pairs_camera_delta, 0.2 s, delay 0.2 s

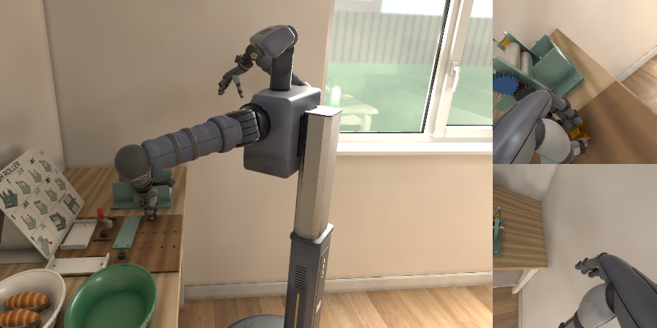R -73 -326 1794, -4 94 34, -86 -20 46, 96, tips 15 -12 123, 21 106 124, 4 106 125, -13 107 122, -28 104 102. L -355 191 1460, -4 94 34, 5 35 -94, 20, tips 15 -27 124, 21 -62 126, 4 -63 125, -12 -58 122, -28 -60 109. Base. Camera 731, 4 -94 -34

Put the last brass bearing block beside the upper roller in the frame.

R: thumb thumb_x=+0 thumb_y=+0 thumb_z=+0 | L: position x=-3 y=-38 z=-4 grip=-17 thumb thumb_x=+2 thumb_y=-23 thumb_z=-7 index index_x=+0 index_y=+14 index_z=-5 middle middle_x=+0 middle_y=+8 middle_z=-3 ring ring_x=+0 ring_y=+2 ring_z=+0 little little_x=+0 little_y=+3 little_z=+0 | base forward=+0 left=+0 turn_left=+0.0
